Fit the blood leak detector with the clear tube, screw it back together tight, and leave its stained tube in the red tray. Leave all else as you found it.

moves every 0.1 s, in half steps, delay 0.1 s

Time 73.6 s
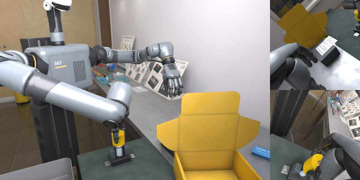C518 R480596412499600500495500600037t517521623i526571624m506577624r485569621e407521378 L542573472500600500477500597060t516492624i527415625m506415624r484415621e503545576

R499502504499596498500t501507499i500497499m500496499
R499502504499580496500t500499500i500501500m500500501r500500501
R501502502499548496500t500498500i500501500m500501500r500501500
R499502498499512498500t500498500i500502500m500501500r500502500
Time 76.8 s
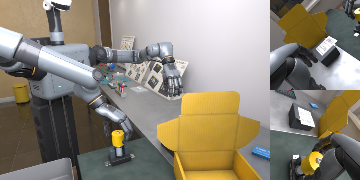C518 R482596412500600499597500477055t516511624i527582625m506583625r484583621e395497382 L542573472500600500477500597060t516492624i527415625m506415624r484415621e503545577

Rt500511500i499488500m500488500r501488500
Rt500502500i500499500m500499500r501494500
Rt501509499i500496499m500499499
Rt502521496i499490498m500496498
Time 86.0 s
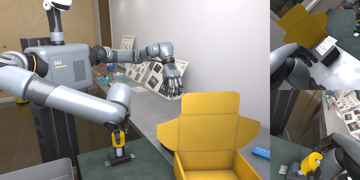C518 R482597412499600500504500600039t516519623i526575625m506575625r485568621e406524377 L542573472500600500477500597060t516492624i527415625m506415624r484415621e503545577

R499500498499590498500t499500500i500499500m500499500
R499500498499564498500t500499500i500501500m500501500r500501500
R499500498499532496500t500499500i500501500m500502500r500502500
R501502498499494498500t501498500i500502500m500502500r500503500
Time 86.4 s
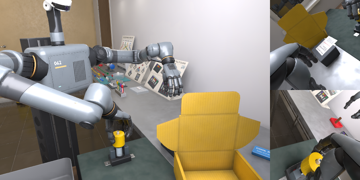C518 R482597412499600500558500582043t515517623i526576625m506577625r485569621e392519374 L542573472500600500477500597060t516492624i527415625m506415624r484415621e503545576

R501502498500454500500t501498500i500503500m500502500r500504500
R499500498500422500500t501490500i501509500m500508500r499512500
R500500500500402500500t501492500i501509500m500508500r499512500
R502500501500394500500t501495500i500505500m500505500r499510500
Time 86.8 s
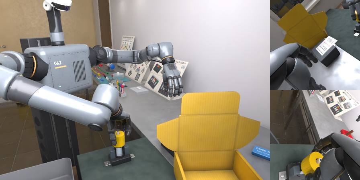C518 R482597412500600500521500598054t516512624i527583625m506582625r485577621e397522375 L542573472500600500477500597060t516492624i527415625m506415624r484415621e503545576

R502498501501390502500i500499500m500500499
R501498502499390502500i500498500e592500543
R500498500498390501500m500499500
R500498500498390501500
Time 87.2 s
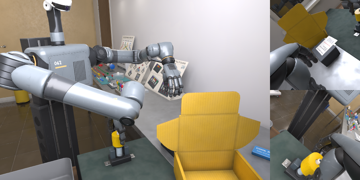C518 R482597412500600500443500582059t517509623i527584625m506584624r484584621e416525382 L542573472500600500477500597060t516492624i527415625m506415624r484415621e503545576

R500500500498390501500
R500500500498390501500
R500498500498390501500
R500498500498390501500e523460529
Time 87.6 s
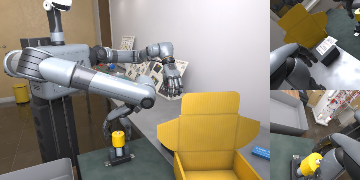C518 R482597412500600501401500513059t517509623i527584625m506584625r484584621e428523391 L542573472500600500477500597060t516492624i527415625m506415624r484415621e503545577

R500498500498388501500
R500498500498390501500
R499498498500390500500
R499500498500390500500
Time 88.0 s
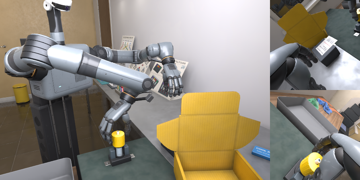C518 R482597412500600500424500435059t517509623i527584625m506584625r484584621e431514395 L542573472500600500477500597060t516492624i527415625m506415624r484415621e503545576

R498500501500392500500
R499498502500392500500e461454487
R501498502500392500500
R498500501500392500500
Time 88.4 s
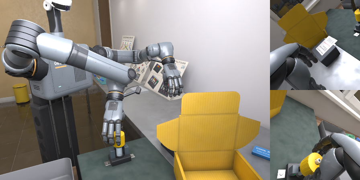C518 R483597412500600500497500400059t517509623i527584625m506584625r484584621e424505392 L542573472500600500477500597060t516492624i527415625m506415624r484415621e503545576

R498500501500392500500
R498500499500392500500
R498500499500392500500e411490468
R498500501501398502500
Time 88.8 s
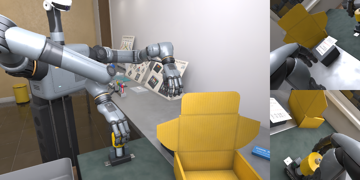C518 R482597412500600500571500430059t517509623i527584625m506584625r484584621e408500385 L542573472500600500477500597060t516492624i527415625m506415624r484415621e503545577

R500500500501412502500
R501500498502440499500t500506500i500495500m500494500r501494500
Rt500511500i499489500m500489500r501489500
R501500498502496499500t500512500i499488500m500488500r501488500
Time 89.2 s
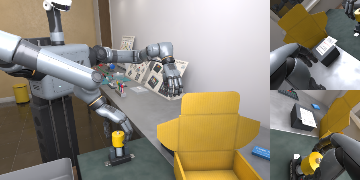C518 R482597412500600500598500479054t517512624i527582625m506582625r484581621e394499381 L542573472500600500477500597060t516492624i527415625m506415624r484415621e503545577

Rt500511500i499488500m500489500r501489500
R500500500t500502499i500498499m500499499r500497500
Rt501514497i500493498m500497498
Rt503525494i499488497m500494497
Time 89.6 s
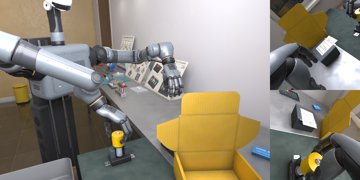C518 R482597412500600500598500479042t516517624i526576625m506575625r485570621e393499381 L542573472500600500477500597060t516492624i527415625m506415624r484415621e503545577

R500500500500518500500t503527494i499485497m500492498
R500498500500546500500t503527493i499482496m500489497r500499500e528494508
R502498499500570500500t503527493r500497500
R502500499498588501500
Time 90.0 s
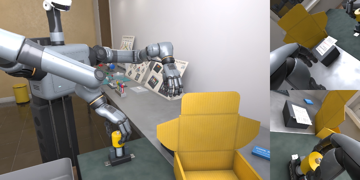C518 R482597413500600501590501457039t516520623i526576625m506576625r485571621e396499381 L542573472500600500477500597060t516492624i527415625m506415624r484415621e503545577

R501498498498600499500
R501498496498602499500e583508533
R499498496500602500500
R499498496500602500500
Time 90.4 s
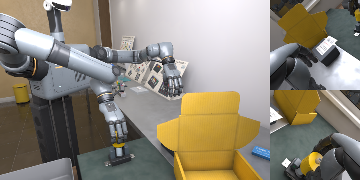C518 R483597413500600500539500408039t516519623i526575625m506575625r485569621e412501387 L542573472500600500477500597060t516492624i527415625m506415624r484415621e503545577

R499498496498600501500
R499498496498600501500
R497498497498602501500e544534522
R497498497500602500500
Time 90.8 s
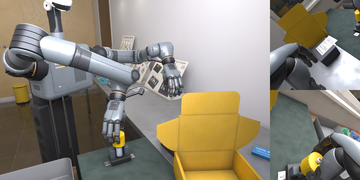C518 R483597413500600500464500407039t516519623i526575625m506575625r485569621e426507393 L542573472500600500477500597060t516492624i527415625m506415624r484415621e503545577

R497498497500602500500
R497498497500600500500
R497498497500600500500t505528492
R496498499499602498500
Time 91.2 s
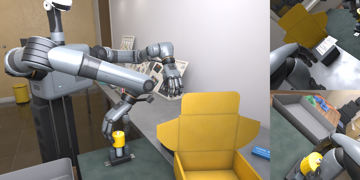C518 R483597412500600500410500457039t516519623i526575625m506575625r485569621e431516394 L542573472500600500477500597060t516492624i527415625m506415624r484415621e503545577

R496498499500602500500
R497500497500602500500e479524477
R498500499500598500500
R496498499499590498500
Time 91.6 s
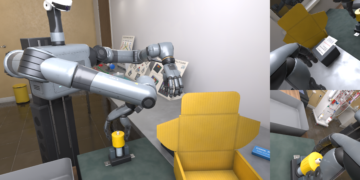C518 R483597412500600500405500531039t516519623i526575625m506575624r485569621e429523391 L542573472500600500477500597060t516492624i527415625m506415624r484415621e503545576

R498500499501576498500
R498500499502562499500
R498500501502550499500
R498500501500540500500
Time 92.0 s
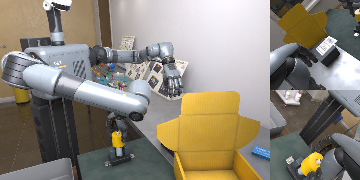C518 R482597412500600500434500575039t512519623i526574624m506575624r485569621e421526385 L542573472500600500477500597060t516492624i527415625m506415624r484415621e503545576

R500500500500528500500t510529493
hold
R501498502
Rt513529493
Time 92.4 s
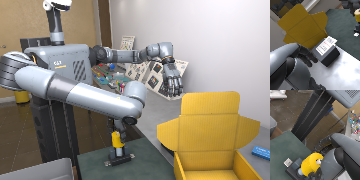C518 R482597412499600500445500584039t511519623i526574624m506576625r485569621e417526383 L542573472500600500477500597060t516492624i527415625m506415624r484415621e503545576

hold
Rt507515498i499492499m500494499
R501500502499502498500t499500500i500499500m500499500
Rt500499500i500501500m500501500r500501500
R502500501500500500500t500499500i500502500m500502500r500502500
R502500499t501499500i500502500m500503500r500503500
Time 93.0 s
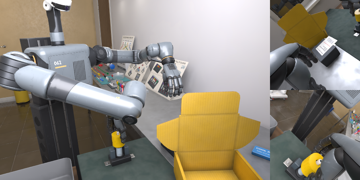C518 R482597412500600500445500583042t510517623i526575625m506576625r485569621e417526382 L542573472500600500477500597060t516492624i527415625m506415624r484415621e503545576

R500500500500498500500t501498500i500502500m500503500r500504500
R500490500t503491500i501509500m500508500r499512500
R500472500t504487500i501515500m500512500r499517500
R500452500t504484500i502518500m500516500r498519500
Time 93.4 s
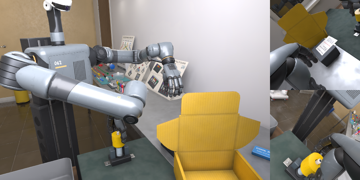C518 R482597412500600500444500583049t512514623i526579625m506581625r485574621e418526383 L542573472500600500477500597060t516492624i527415625m506415624r484415621e503545577

R498434501t503489500i501511500r499515500
R492426494500496500500i500504500m500505500
R481424485500490500500
R467430474502486499500
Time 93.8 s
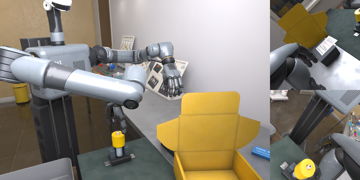C518 R482583412500600500443500582080t516499623i528595625m506596625r483594621e415520382 L542573472500600500477500597060t516492624i527415625m506415624r484415621e503545577

R457438467502482501500e466464491
R457452467501482502500
R467464474498486501500
R481480487500490500500
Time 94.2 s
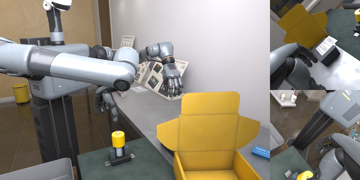C518 R474570405500600500433500574080t516498623i528595625m506595625r483595621e408513380 L542573472500600500477500597060t516492624i527415625m506415624r484415621e503545577

R494492493501496502500
R499498498
hold
hold
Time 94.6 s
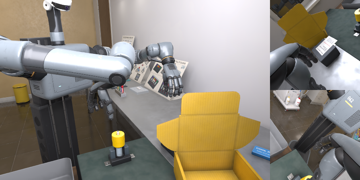C518 R471567403500600500430500572080t516498623i528595625m506595625r483595621e406512380 L542573472500600500477500597060t516492624i527415625m506415624r484415621e503545577

hold
hold
hold
hold
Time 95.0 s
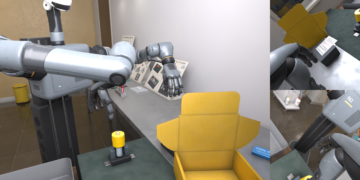C518 R471567403500600500430500572080t516498623i528595625m506595625r483595621e407512380 L542573472500600500477500597060t516492624i527415625m506415624r484415621e503545577

hold
hold
hold
hold
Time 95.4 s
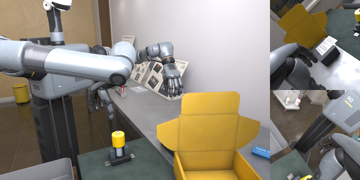C518 R471567403500600500430500572080t516498623i528595625m506595625r483595621e407512380 L542573472500600500477500597060t516492624i527415625m506415624r484415621e503545577

done
